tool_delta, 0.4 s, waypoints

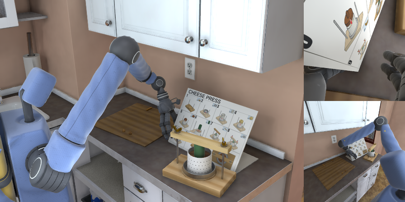R 93 852 1617, 30 88 -36, -49 -18 -85, 64, tips 0 -16 178, 15 71 178, -15 70 178. Base. Camera 1826, -1 39 92, 100 3 0

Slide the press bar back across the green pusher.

R495492496500500500523t500459500i500488500m500488500 B500500500
